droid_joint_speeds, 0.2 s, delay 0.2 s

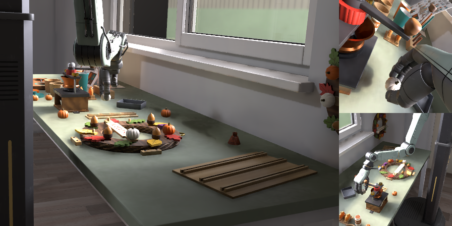R joints -58 15 84 12 -64 -21, 345 538 60, 0 0 -100, 23 97 0, 30, tips 19 29 149, 31 78 150, 8 79 150, -13 49 74. Torso joints 704. Base. Camera -261 -1231 380, 45 87 -20, 89 -45 5

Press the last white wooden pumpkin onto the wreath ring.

[-0.16, -0.64, 0.86, -0.77, -0.21, 1.23, 0.87, 0.000, 0.000, 0.000, 0.000, 0.000, 0.000, 0.000, 0.000, 0.000, 0.000, 0.004, -0.012, 0.000, 0.000, 0.000, 0.00]
